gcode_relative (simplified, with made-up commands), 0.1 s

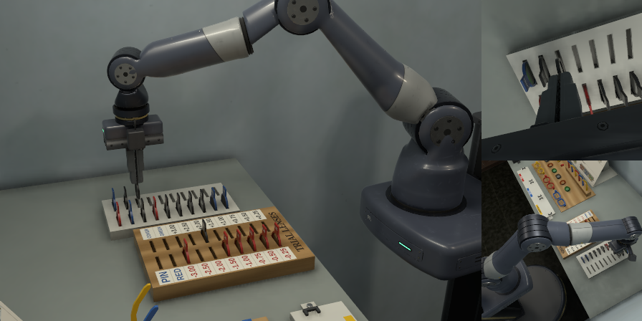R 620 -221 82, 0 0 -100, -100 9 0, 2. Camera 872 857 609, -37 -83 -41, -91 41 0

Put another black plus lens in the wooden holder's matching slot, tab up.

G91 G1 X-5.5 Y6.8 Z12.3 A0.0 B0.0 C0.0 S0.0
